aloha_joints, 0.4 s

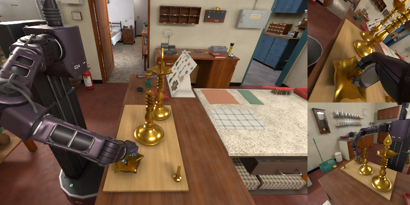R joints 79 66 -114 79 141 -46 -94, 447 -310 882, 1 3 -100, 26 97 3, 21, tips 13 21 104, 20 55 105, 4 55 105, -8 33 52, -18 33 47. Torso joints 734. Base. Camera 591 -657 1395, -10 83 -55, 99 15 3
[1.376, 1.147, -1.992, 1.379, 2.463, -0.808, -1.637, 0.26, 0.013, 0.021, 0.104, 0.020, 0.055, 0.105, 0.004, 0.055, 0.105, -0.008, 0.033, 0.052, -0.018, 0.033, 0.047, 0.734, 0.000, 0.000, 0.000]

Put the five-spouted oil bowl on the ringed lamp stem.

[1.393, 1.155, -1.994, 1.394, 2.451, -0.813, -1.618, 0.08, 0.014, 0.038, 0.099, 0.019, 0.046, 0.102, 0.005, 0.045, 0.101, -0.008, 0.033, 0.049, -0.018, 0.034, 0.044, 0.735, 0.000, 0.000, 0.000]
